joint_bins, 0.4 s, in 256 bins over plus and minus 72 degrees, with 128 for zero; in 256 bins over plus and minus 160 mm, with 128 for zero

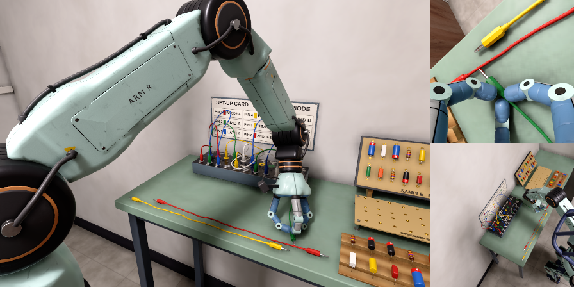R joints 9 43 87 -21 62 -33, 433 -162 6, -38 -28 -88, 70 53 -47, 10, tips 0 -16 132, 10 6 133, -10 5 133. Torso joints 231. Base. Camera -65 -344 428, 71 61 -34, 64 -76 -3

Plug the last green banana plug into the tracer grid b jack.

128 128 128 128 128 128 0 128 129 126 123 126 125 133 125 125 128 128 128 128
